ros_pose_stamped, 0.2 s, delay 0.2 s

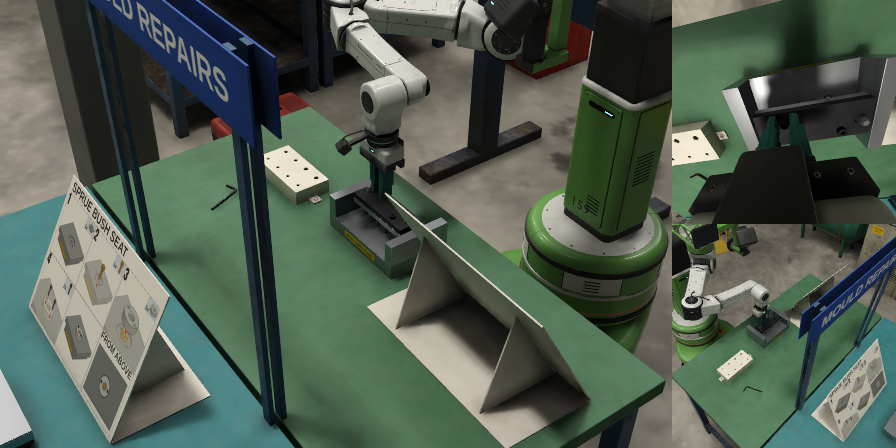R 715 71 965, 0 0 -100, -5 100 0, 18. Base. Camera 1595 1395 2103, -40 -68 -61, -86 52 -3
pose: {position: {x: 0.7154, y: 0.0712, z: 0.9650}, orientation: {x: 0.023, y: -1.000, z: 0.001, w: 0.000}}
gripper: {position: 0.0176}
base: {forward: 0.0000, left: 0.0000, turn_left: 0.000}

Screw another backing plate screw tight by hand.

pose: {position: {x: 0.7151, y: 0.0716, z: 0.9648}, orientation: {x: 0.322, y: -0.947, z: 0.001, w: 0.000}}
gripper: {position: 0.0000}
base: {forward: -0.0001, left: 0.0000, turn_left: 0.000}
